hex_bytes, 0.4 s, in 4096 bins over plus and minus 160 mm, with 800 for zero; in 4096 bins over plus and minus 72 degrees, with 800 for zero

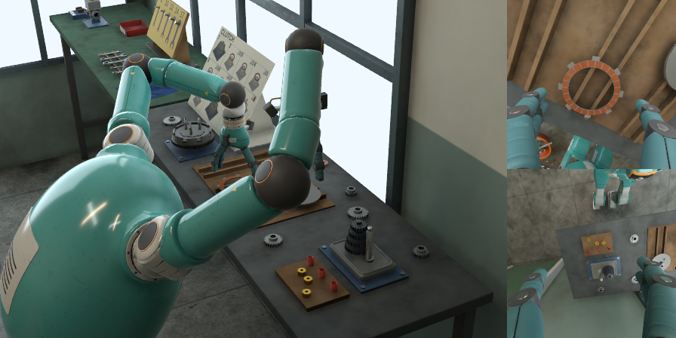R 79 709 1323, 0 100 0, -33 0 95, 126, tips 0 -75 146, 12 74 147, -12 74 147. L -84 1003 1793, 0 100 0, 78 0 -62, 126, tips 0 74 146, 12 -72 147, -12 -72 147. Base. Camera 1070, -2 49 87, 100 4 0

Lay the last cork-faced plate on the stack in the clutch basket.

8008008008008008000008008008008008008008008008007FB8058468028057FF00A800800800800800800800800800800800800
